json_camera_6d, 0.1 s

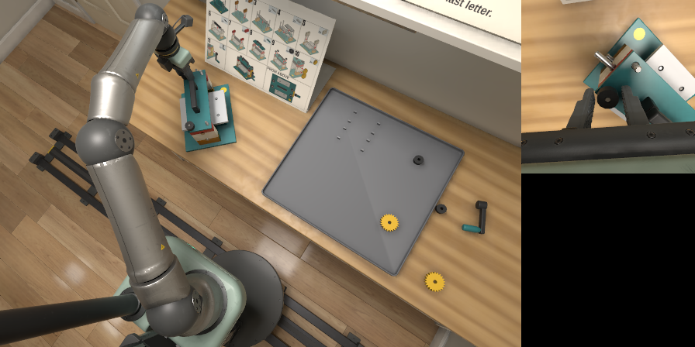R -232 -306 993, 14 29 95, 81 52 -28, 35. Base. Camera 958, -14 -29 -95
{"arm": {"position": [-0.232, -0.306, 0.993], "rotation": [0.571, -0.805, 0.161, 0.809, 0.517, -0.280], "gripper": 0.035}, "base": [0.000, 0.000, 0.000]}

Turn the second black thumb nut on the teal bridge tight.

{"arm": {"position": [-0.232, -0.306, 0.994], "rotation": [0.117, -0.955, 0.274, 0.983, 0.071, -0.170], "gripper": 0.035}, "base": [0.000, 0.000, 0.000]}
